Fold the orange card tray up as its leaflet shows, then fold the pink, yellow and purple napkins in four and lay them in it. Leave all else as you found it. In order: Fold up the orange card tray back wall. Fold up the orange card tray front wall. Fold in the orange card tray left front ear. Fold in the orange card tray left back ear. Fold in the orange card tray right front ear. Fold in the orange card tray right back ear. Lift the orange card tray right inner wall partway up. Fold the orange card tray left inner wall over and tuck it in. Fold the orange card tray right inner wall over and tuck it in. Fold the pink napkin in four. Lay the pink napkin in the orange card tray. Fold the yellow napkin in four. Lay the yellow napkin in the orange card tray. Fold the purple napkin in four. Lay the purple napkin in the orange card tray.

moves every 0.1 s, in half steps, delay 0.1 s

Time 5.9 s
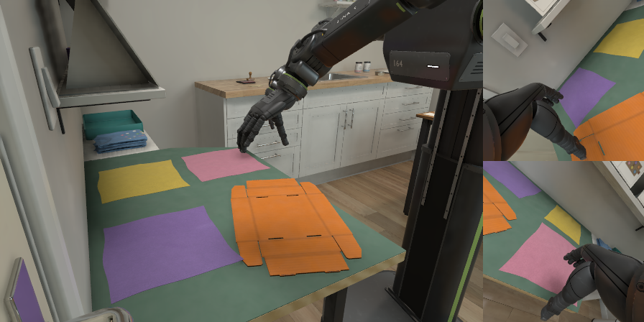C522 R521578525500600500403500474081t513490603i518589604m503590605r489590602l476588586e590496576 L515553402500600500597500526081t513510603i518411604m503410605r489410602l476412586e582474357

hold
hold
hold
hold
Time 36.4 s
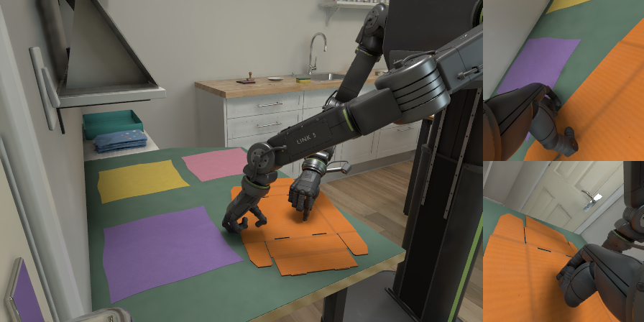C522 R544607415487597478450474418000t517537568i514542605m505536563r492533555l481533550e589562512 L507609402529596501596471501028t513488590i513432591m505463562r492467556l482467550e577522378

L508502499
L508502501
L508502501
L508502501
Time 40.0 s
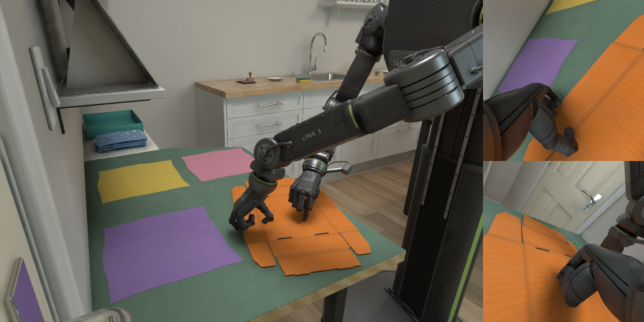C522 R544607414486596477449474418000t517537568i514545606m505536563r492533555l481533550e590562512 L511607402529596500596471501028t513488590i513433591m505463562r492467556l482467550e578520372

R534510488i499504500 L523490490501496504500
R536510488i499504500 L527496489499494504500
R537510490 L527498491499492504500
R537510490i500501500 L527500493499492504500
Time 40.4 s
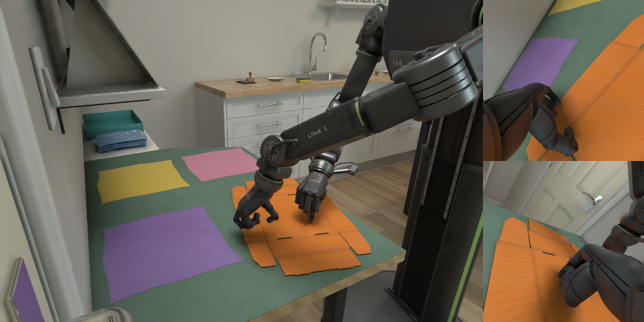C522 R549607413486596478449474418000t517537568i513549607m505536563r492533555l481533550e593564511 L514605401527596501596473503028t513488590i513433591m505463562r492467556l482467550e580518367

R535510490i500498499 L527498491499492506500
R535510490i500497499 L527498491499494506500
R537510490i501496499 L527498491501494506500
R537510492i501495498 L525500492501494506500e513496480
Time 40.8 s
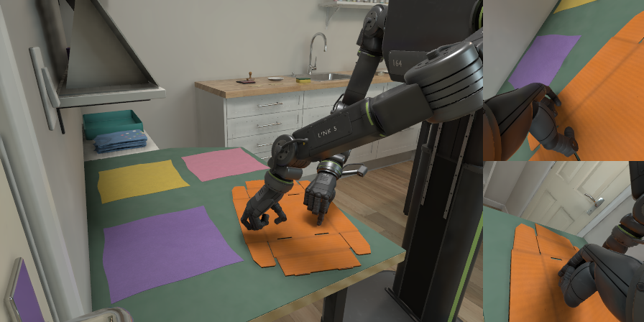C522 R554607411486596477449474418000t517537568i513551607m505536563r492533555l481533550e597565510 L518605399524597501597476508028t513488590i513433591m505463562r492467556l482467550e582517362

R537510492i501494498 L525500492501492506500
R535510492i501494498 L525498492499492506500
R535510492i501494498 L527498493499492504500
R533510492i501493497 L525498494499494504500
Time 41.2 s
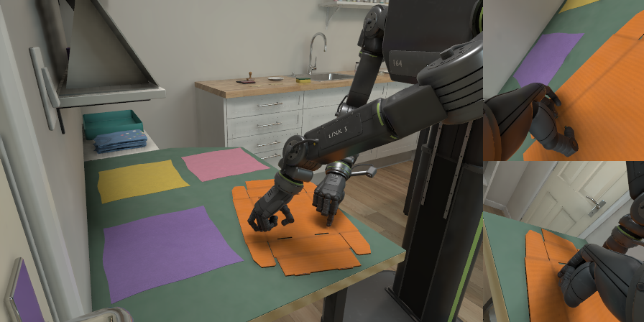C522 R559607409486596477449473418000t517537568i513548606m505536563r492533555l481533550e601566509 L522605398520598502597480512028t513488590i513433591m505463562r492467556l482467550e585517358

R529510493i501492497 L519500495499494504500
R522510496i501493497 L513500496
Ri501496498
hold
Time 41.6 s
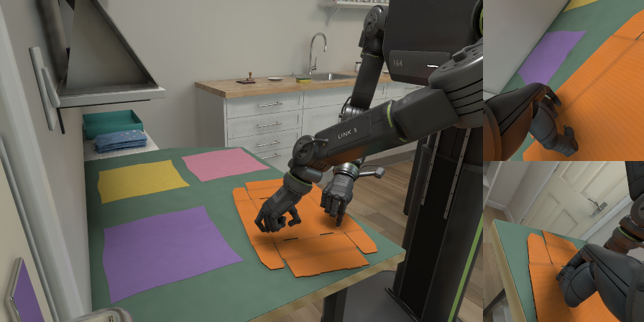C522 R563607407486596478449474418000t517537567i514540605m505536563r492533555l481533550e604566508 L526605397518598502597482515028t513488590i513433591m505463562r492467556l482467550e587517355

hold
Ri500498499
Ri500499499
Ri500499499
Ri500500499 L502498502
hold
Ri500501500
L502498500
Ri500502500
hold
R506504501i500503500
